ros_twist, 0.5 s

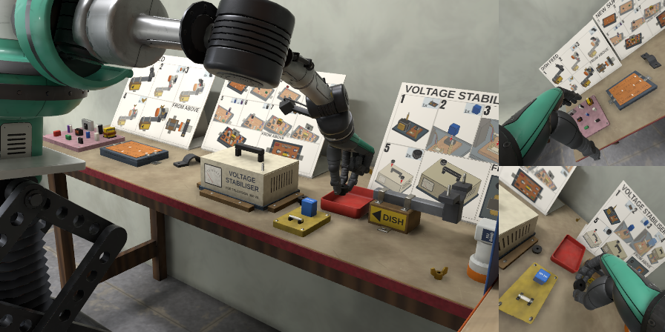R 472 -434 819, 0 1 -100, 100 0 0, 18, tips 15 31 124, 24 63 125, 6 64 125, -10 42 56, -22 42 51. L 389 452 981, 0 0 -100, -100 0 0, 96, tips 15 12 123, 21 -106 124, 4 -106 125, -13 -107 122, -28 -104 102. Base. Camera -419 -914 1192, 73 60 -32, 64 -77 1

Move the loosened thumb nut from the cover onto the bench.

right_twist: {linear: {x: 0.002, y: 0.001, z: -0.125}, angular: {x: 0.00, y: 0.00, z: 0.00}}
right_gripper: {position: 0.003}
right_thumb: {thumb_x: 0.000, thumb_y: 0.000, thumb_z: 0.000}
right_index: {index_x: 0.000, index_y: 0.000, index_z: 0.000}
right_middle: {middle_x: 0.000, middle_y: 0.000, middle_z: 0.000}
right_ring: {ring_x: 0.000, ring_y: 0.000, ring_z: 0.000}
right_little: {little_x: 0.000, little_y: 0.000, little_z: 0.000}
left_twist: {linear: {x: 0.000, y: 0.000, z: 0.000}, angular: {x: 0.00, y: 0.00, z: 0.00}}
left_gripper: {position: 0.096}
left_thumb: {thumb_x: 0.000, thumb_y: 0.000, thumb_z: 0.000}
left_index: {index_x: 0.000, index_y: 0.000, index_z: 0.000}
left_middle: {middle_x: 0.000, middle_y: 0.000, middle_z: 0.000}
left_ring: {ring_x: 0.000, ring_y: 0.000, ring_z: 0.000}
left_little: {little_x: 0.000, little_y: 0.000, little_z: 0.000}
cmd_vel: {linear: {x: 0.000, y: 0.000}, angular: {z: 0.000}}
